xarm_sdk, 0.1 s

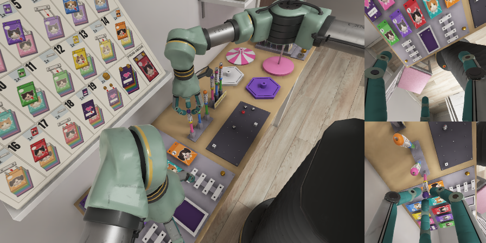R 598 -34 177, 0 5 -100, -63 78 4, 22, tips 0 -19 147, 16 10 147, -16 9 147. L 421 270 257, 0 0 -100, 0 -100 0, 142, tips 0 82 147, 71 -41 147, -71 -41 147. Camera 282 303 699, 45 -42 -79, -79 -59 -14
right.set_servo_cartesian([597.7, -34.0, 176.8, 177.9, 1.8, -141.1])
right.set_gripper_position(129)
right.move_thumb(0.0, -18.5, 146.5)
right.move_index(16.1, 9.9, 146.9)
right.move_middle(-16.4, 9.4, 146.7)
left.set_servo_cartesian([420.5, 270.2, 256.9, 180.0, 0.1, 0.0])
left.set_gripper_position(850)
left.move_thumb(0.0, 82.0, 146.6)
left.move_index(71.1, -41.0, 146.5)
left.move_middle(-71.1, -41.0, 146.5)

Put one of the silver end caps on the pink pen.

right.set_servo_cartesian([589.7, -42.2, 199.4, 177.9, 1.7, -139.6])
right.set_gripper_position(131)
right.move_thumb(0.0, -17.9, 146.6)
right.move_index(16.5, 9.7, 146.9)
right.move_middle(-16.2, 9.2, 146.7)
left.set_servo_cartesian([420.6, 270.2, 256.8, 180.0, 0.1, 0.0])
